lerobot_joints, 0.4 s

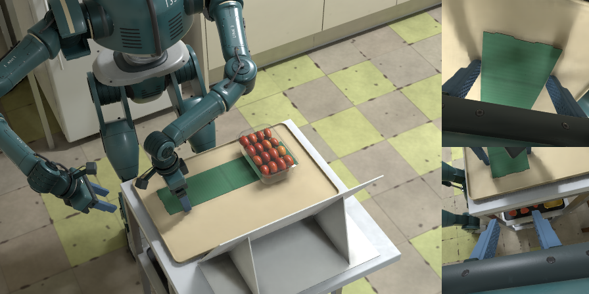R joints 76 62 -86 86 -56 71 -81, 477 -261 878, -5 64 -77, 100 7 0, 50. L joints 74 -8 -91 60 -107 93 -16, 463 -68 798, -1 17 -98, -100 -8 0, 99. Torso joints 348. Base. Camera 1726 -386 2326, -65 23 -72, 37 93 -4
{"right_j1.pos": 75.8, "right_j2.pos": 62.3, "right_j3.pos": -85.8, "right_j4.pos": 85.5, "right_j5.pos": -56.0, "right_j6.pos": 70.8, "right_j7.pos": -80.7, "right_grip.pos": 45, "left_j1.pos": 74.1, "left_j2.pos": -7.8, "left_j3.pos": -90.5, "left_j4.pos": 60.5, "left_j5.pos": -107.4, "left_j6.pos": 93.4, "left_j7.pos": -16.4, "left_grip.pos": 90, "t1.pos": 348.2, "forward.pos": 0.0, "left.pos": 0.0, "turn_left.pos": 0.0}

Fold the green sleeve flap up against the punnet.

{"right_j1.pos": 75.9, "right_j2.pos": 62.2, "right_j3.pos": -85.8, "right_j4.pos": 85.5, "right_j5.pos": -56.0, "right_j6.pos": 70.9, "right_j7.pos": -80.7, "right_grip.pos": 45, "left_j1.pos": 73.9, "left_j2.pos": -7.8, "left_j3.pos": -90.9, "left_j4.pos": 60.6, "left_j5.pos": -107.7, "left_j6.pos": 93.3, "left_j7.pos": -16.1, "left_grip.pos": 83, "t1.pos": 347.9, "forward.pos": 0.1, "left.pos": 0.0, "turn_left.pos": 0.0}
